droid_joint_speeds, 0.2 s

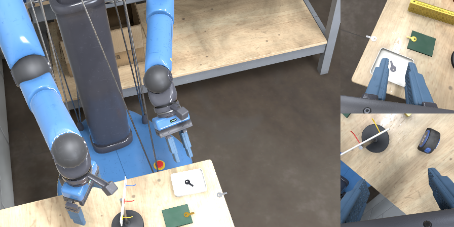R joints -6 28 79 0 -107 134, 594 -161 222, 0 0 -100, 78 -62 0, 94. L joints -21 -11 100 -20 -52 -148, 488 121 115, 65 3 -76, 6 -100 0, 28. Torso joints 845. Camera 1313 -137 1433, -59 17 -79, 34 94 -6

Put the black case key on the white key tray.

[0.00, 0.00, 0.00, 0.00, 0.00, 0.00, 0.00, -0.04, -0.08, 0.21, 0.00, -0.14, -0.01, 0.70, 0.000]
